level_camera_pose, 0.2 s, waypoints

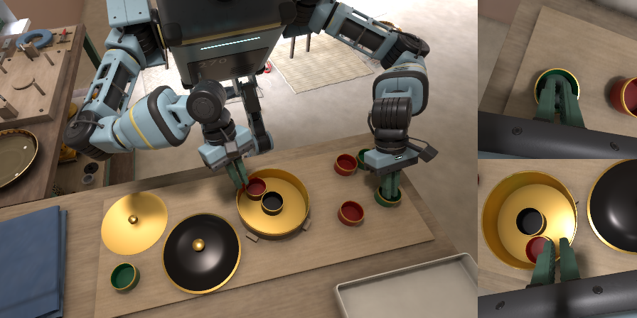R -25 552 320, 27 89 -37, -81 1 -59, 8. L 349 627 320, 16 85 -50, -95 0 -31, 8. Camera 671, -4 82 57, 100 5 0
R494638330527589463419501441008 L587657330516585450405500469008

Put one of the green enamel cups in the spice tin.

R483639323524588459414500449009 L587658330516585450405500469018
